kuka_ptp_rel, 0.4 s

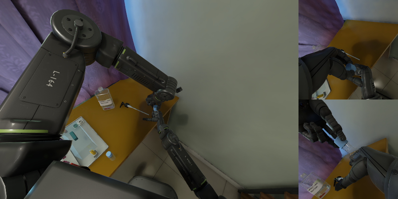R joints 6 8 -44 92 -53 -7 147, 478 114 868, 26 96 -8, 97 -25 5, 29, tips 13 -12 103, 17 31 56, 5 30 55, -9 27 50, -20 33 46. L joints 114 13 -129 107 86 -74 139, 476 73 938, -13 -11 -99, -64 -75 17, 16, tips 12 -24 104, 20 -52 105, 5 -53 105, -9 -36 47, -18 -35 43. Torso joints 730. Base. Head 14 49. Camera 129 20 1397, 64 16 -75, 25 -97 0

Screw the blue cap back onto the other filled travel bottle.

R: GRIP(34.0)
L: PTP_REL {A1 -0.33, A2 -0.15, A3 -0.10, A4 -0.17, A5 -0.25, A6 0.11, A7 0.16}
L: GRIP(0.8)
